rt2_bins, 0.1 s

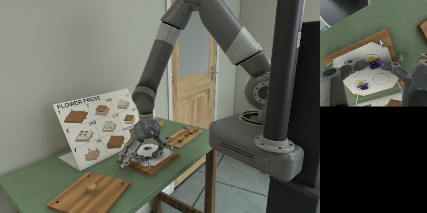R 389 260 832, 0 0 -100, 22 98 0, 33, tips 0 -30 158, 30 119 162, 0 26 160, -30 116 164. Base. Camera -293 671 1279, 79 -55 -27, -58 -81 -3

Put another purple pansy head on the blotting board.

0 128 128 128 128 128 128 203 128 127 128 128 128 128 128 129 129 128 128 128 128 128 128
